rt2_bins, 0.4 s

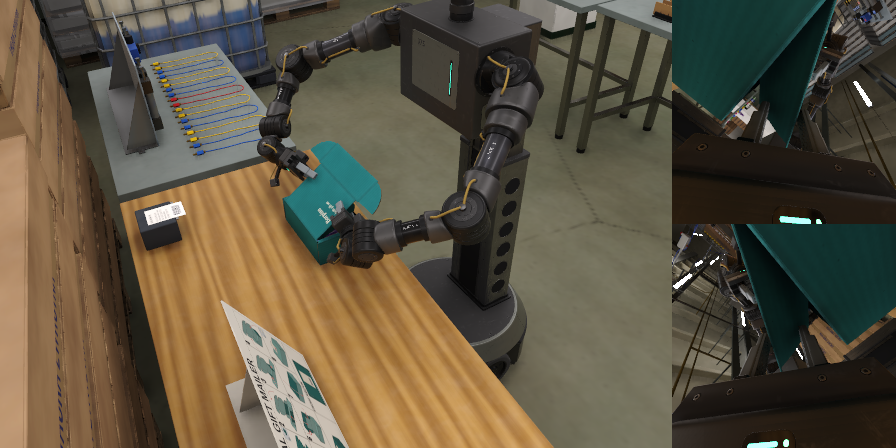R 478 -103 134, -29 95 -11, -49 -25 -83, 41. L 483 87 134, -34 -94 -11, 48 -27 83, 41. Base. Camera 1050 1253 1117, -33 -71 -62, -88 47 -7

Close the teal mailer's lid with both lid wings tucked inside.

0 127 120 128 56 133 165 111 128 137 128 201 130 92 110 128 128 128
